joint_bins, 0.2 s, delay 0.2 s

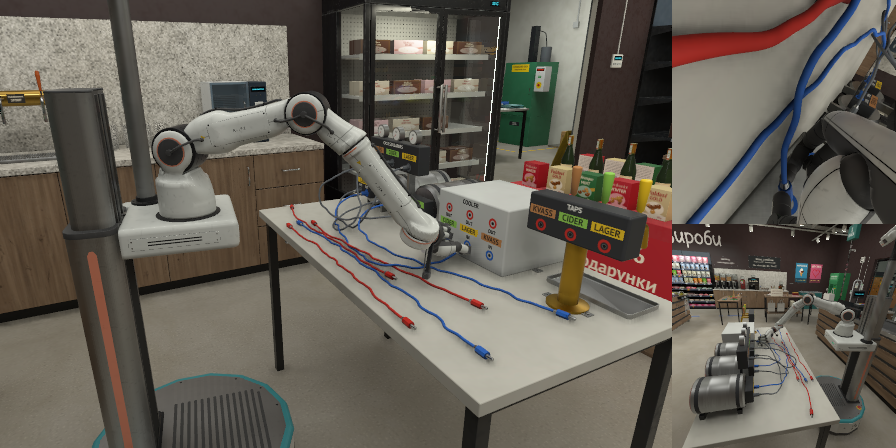R joints 25 69 73 -69 -67 -32, 854 -130 836, 95 5 -30, -13 95 -28, 2, tips 25 49 154, 27 81 156, 9 63 89, -14 59 79, -31 60 72. Torso joints 591. Base. Camera 108 -1267 1362, 27 91 -32, 96 -29 -1

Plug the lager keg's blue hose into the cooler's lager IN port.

123 123 121 93 140 171 1 128 132 126 129 124 125 128 128 128 128 128 128 128 128 128 128 128 128 128
